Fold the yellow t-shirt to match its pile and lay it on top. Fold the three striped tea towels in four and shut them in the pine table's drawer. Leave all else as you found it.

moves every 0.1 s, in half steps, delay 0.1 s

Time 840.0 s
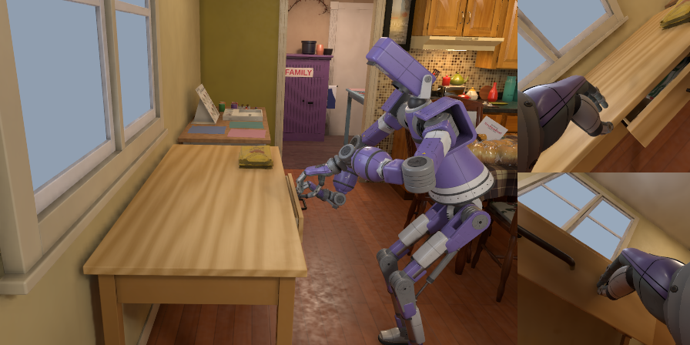C518 R551690753407535492466406496000t514541624i521550624m504551624r488551621e632631776 L552645644475597508592526472030t515476624i521430625m504430625r487430622e627602569

R458502495498506504500
R468502497t501503498
R480502498500502502500
hold
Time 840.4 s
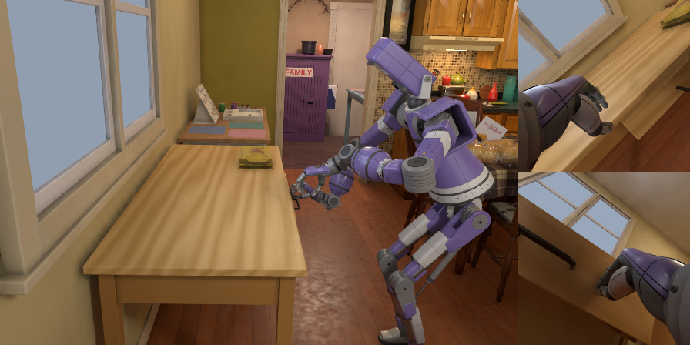C518 R544690753405532494468405498000t514540624i521549625m504552625r488551621e629634770 L552645644475597508592526472030t515476624i521430625m504430625r487430622e627602569

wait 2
R492502498i501502500
R490502498500502498500
R488504498t501503499
R486504498500502498500
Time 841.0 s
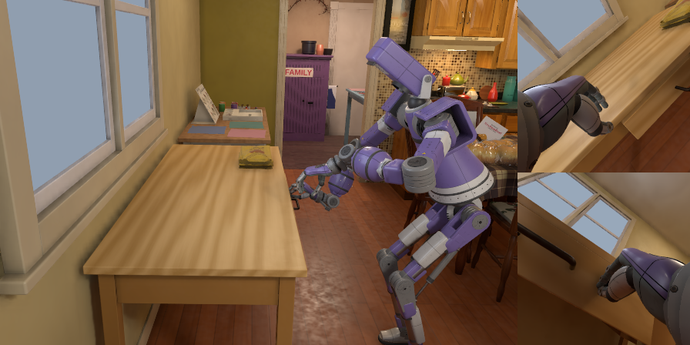C518 R544690753405532495468405498000t514540623i521549624m504551624r488551621e629635769 L552645644475597508592526472030t515476624i521430625m504430625r487430622e627602569

R484504498500502498500
R484504498498502496500
R484504498498502496500
R484504500500502498500
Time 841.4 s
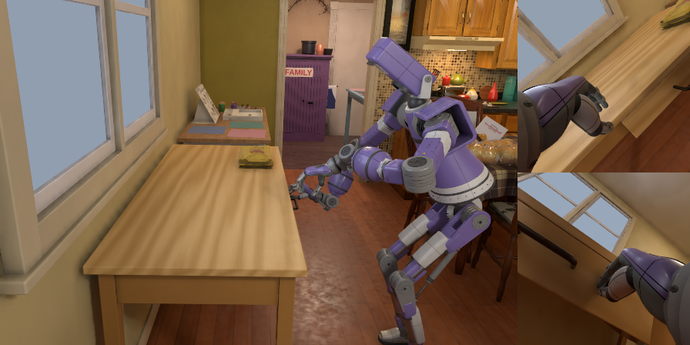C518 R542690752406533497467406498000t514540623i522550624m504551624r488551621e628635769 L552645644475597508592526472030t515476624i521430625m504430625r487430622e627602569

R484504500500502498500
R484504498500504498500
R484502498
R484502500500502496500t501503499
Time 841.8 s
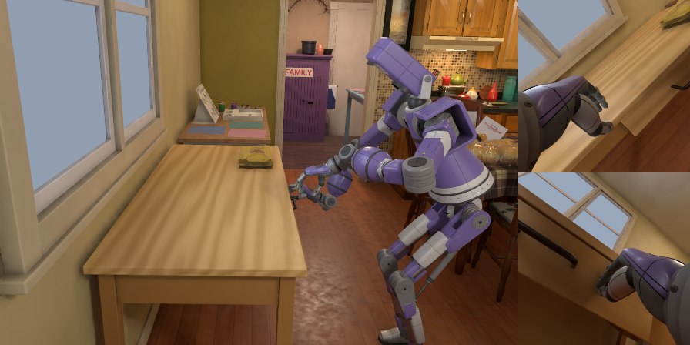C518 R540691752406534499466406499000t514540623i522550624m504552625r488551621e627635767 L552645644475597508592526472030t515476624i521430625m504430625r487430622e627602569

R484502500500502496500
R484504500
R484504500500504498500
R484502500
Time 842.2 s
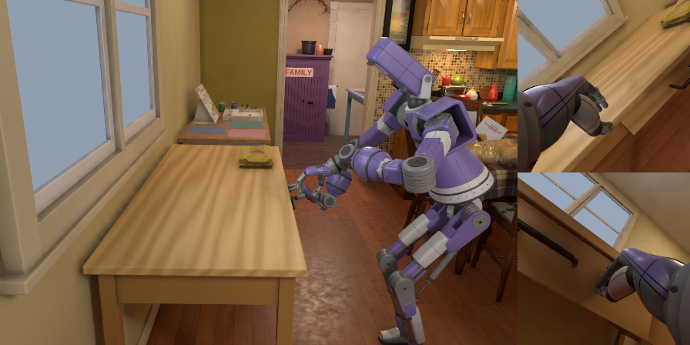C518 R538691752407536500464407500000t514540623i522550624m504552625r488551621e627635767 L552645644475597508592526472030t515476624i521430625m504430625r487430622e627602569

R484502500
R484502500
R484502500
R484502500500502498500
